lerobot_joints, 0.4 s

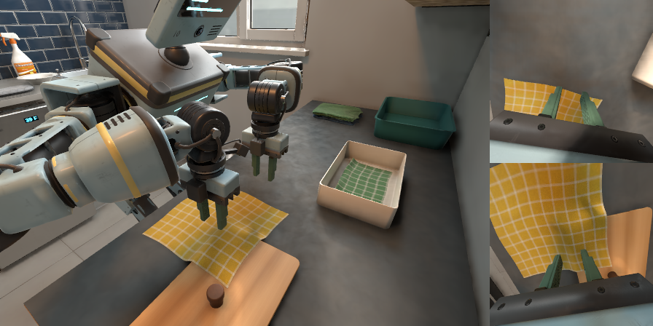R joints 124 64 -80 126 95 -98 -21, 425 -284 78, 1 0 -100, 99 -13 1, 36. L joints 130 2 -88 89 95 -92 -10, 455 -75 74, 1 0 -100, 99 -15 1, 36. Torso joints 299. Base. Camera 650 -590 436, -38 77 -51, 90 44 -1
{"right_j1.pos": 123.8, "right_j2.pos": 64.0, "right_j3.pos": -79.7, "right_j4.pos": 125.5, "right_j5.pos": 95.5, "right_j6.pos": -98.1, "right_j7.pos": -20.7, "right_grip.pos": 33, "left_j1.pos": 129.9, "left_j2.pos": 1.5, "left_j3.pos": -88.3, "left_j4.pos": 89.4, "left_j5.pos": 95.5, "left_j6.pos": -91.7, "left_j7.pos": -10.5, "left_grip.pos": 32, "t1.pos": 298.9, "forward.pos": 0.0, "left.pos": 0.0, "turn_left.pos": 0.0}

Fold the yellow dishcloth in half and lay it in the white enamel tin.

{"right_j1.pos": 119.6, "right_j2.pos": 75.7, "right_j3.pos": -80.1, "right_j4.pos": 132.0, "right_j5.pos": 92.8, "right_j6.pos": -94.9, "right_j7.pos": -26.3, "right_grip.pos": 33, "left_j1.pos": 127.3, "left_j2.pos": -5.6, "left_j3.pos": -89.6, "left_j4.pos": 88.4, "left_j5.pos": 93.2, "left_j6.pos": -89.6, "left_j7.pos": -4.5, "left_grip.pos": 32, "t1.pos": 299.0, "forward.pos": 0.0, "left.pos": 0.0, "turn_left.pos": 0.0}
